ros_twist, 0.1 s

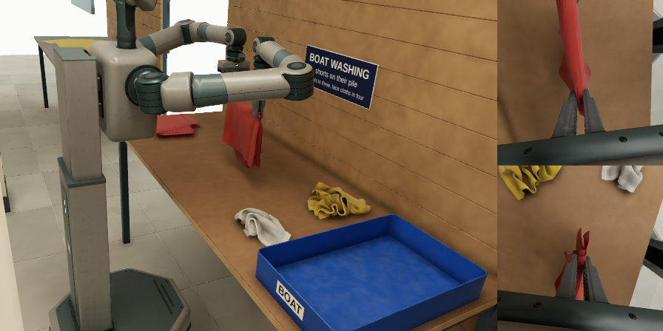R 527 -111 1112, -1 1 -100, -100 0 1, 12. L 526 109 1113, 0 1 -100, -100 -1 0, 11. Base. Camera -344 -1518 1611, 47 79 -40, 87 -49 8

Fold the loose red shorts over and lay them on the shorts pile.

right_twist: {linear: {x: 0.000, y: 0.000, z: 0.000}, angular: {x: 0.00, y: 0.00, z: 0.00}}
right_gripper: {position: 0.007}
left_twist: {linear: {x: 0.000, y: 0.000, z: 0.000}, angular: {x: 0.00, y: 0.00, z: 0.00}}
left_gripper: {position: 0.006}
cmd_vel: {linear: {x: -0.024, y: 0.168}, angular: {z: 0.00}}
